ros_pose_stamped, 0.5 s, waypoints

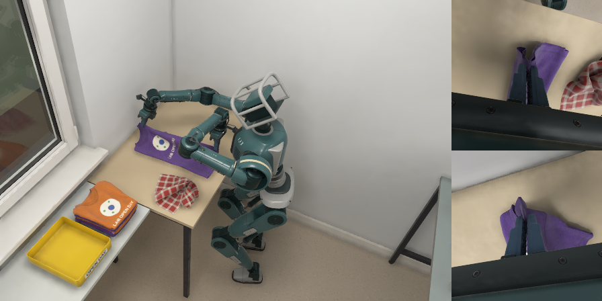R 671 -170 124, 31 5 -95, -29 -95 -14, 4. L 247 -73 126, 4 14 -99, 28 95 15, 4. Base. Camera 91 1478 1649, 5 -71 -70, -99 -14 7
right_pose: {position: {x: 0.6706, y: -0.1702, z: 0.1238}, orientation: {x: -0.974, y: 0.157, z: -0.153, w: 0.049}}
right_gripper: {position: 0.0044}
left_pose: {position: {x: 0.2470, y: -0.0731, z: 0.1262}, orientation: {x: 0.144, y: 0.987, z: 0.075, w: 0.010}}
left_gripper: {position: 0.0044}
base: {forward: 0.0000, left: 0.0000, turn_left: 0.000}

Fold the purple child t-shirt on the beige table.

right_pose: {position: {x: 0.6860, y: -0.1253, z: 0.1673}, orientation: {x: -0.969, y: 0.161, z: -0.161, w: 0.089}}
right_gripper: {position: 0.0063}
left_pose: {position: {x: 0.2611, y: -0.0276, z: 0.1684}, orientation: {x: 0.144, y: 0.983, z: 0.117, w: 0.014}}
left_gripper: {position: 0.0066}
base: {forward: 0.0000, left: 0.0002, turn_left: 0.000}
